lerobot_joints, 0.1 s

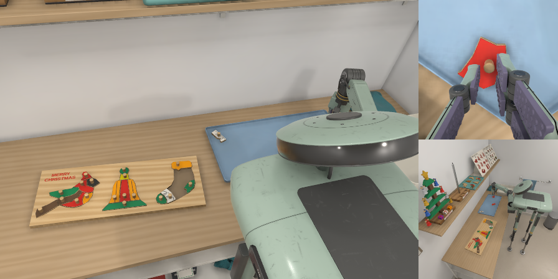R joints 81 100 -85 64 -83 98 -148, 650 -475 52, 0 0 -100, 74 67 0, 19. Torso joints 506. Base. Camera -183 368 976, 66 -22 -72, -26 -96 6
{"j1.pos": 80.9, "j2.pos": 100.0, "j3.pos": -85.3, "j4.pos": 64.0, "j5.pos": -82.9, "j6.pos": 98.4, "j7.pos": -147.9, "grip.pos": 16, "t1.pos": 506.3, "forward.pos": 0.0, "left.pos": 0.0, "turn_left.pos": 0.0}

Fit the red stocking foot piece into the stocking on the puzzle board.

{"j1.pos": 81.1, "j2.pos": 99.1, "j3.pos": -85.9, "j4.pos": 64.8, "j5.pos": -83.4, "j6.pos": 97.4, "j7.pos": -147.5, "grip.pos": 16, "t1.pos": 506.3, "forward.pos": 0.0, "left.pos": 0.0, "turn_left.pos": 0.0}
